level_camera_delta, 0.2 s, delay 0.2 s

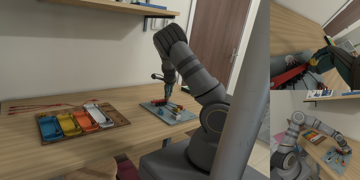R 215 361 948, -2 100 0, 47 1 89, 19, tips 13 23 104, 20 56 105, 5 54 105. Base. Camera 409, 3 33 94, 100 -9 0

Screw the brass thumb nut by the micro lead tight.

R498499501500603499485t501509498i499495498m500496498 B500500500
